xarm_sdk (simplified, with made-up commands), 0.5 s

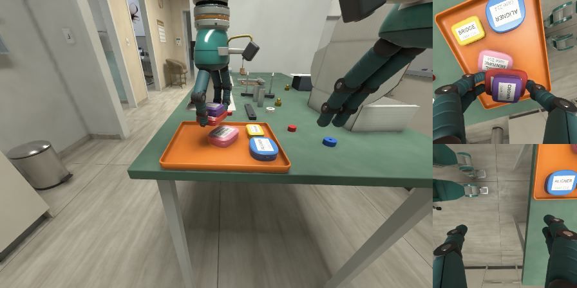R 337 -169 116, 0 0 -100, 100 -1 0, 126, tips 0 -75 145, 12 74 147, -12 74 147. L 529 7 81, -1 0 -100, -91 41 1, 65, tips 0 43 145, 12 -39 146, -12 -40 146. Base. Head 0 32. Camera 198 0 201, 85 0 -52, 0 -100 0
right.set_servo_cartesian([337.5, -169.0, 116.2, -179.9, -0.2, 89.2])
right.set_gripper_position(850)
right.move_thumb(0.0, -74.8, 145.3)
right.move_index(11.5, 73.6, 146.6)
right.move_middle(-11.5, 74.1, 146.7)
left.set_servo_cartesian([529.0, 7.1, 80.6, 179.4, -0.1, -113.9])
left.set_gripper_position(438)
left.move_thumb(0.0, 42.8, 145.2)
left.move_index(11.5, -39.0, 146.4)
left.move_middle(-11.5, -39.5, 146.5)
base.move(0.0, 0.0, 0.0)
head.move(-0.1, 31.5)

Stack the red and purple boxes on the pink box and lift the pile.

right.set_servo_cartesian([337.4, -169.2, 116.0, -179.9, -0.3, 89.2])
right.move_index(11.5, 74.0, 146.4)
right.move_middle(-11.5, 74.2, 147.1)
left.set_servo_cartesian([540.9, -18.1, 85.0, 179.6, -0.1, -123.6])
left.set_gripper_position(337)
left.move_thumb(0.0, 30.8, 144.2)
left.move_index(11.5, -29.2, 145.4)
left.move_middle(-11.5, -29.9, 145.5)
head.move(0.0, 31.5)
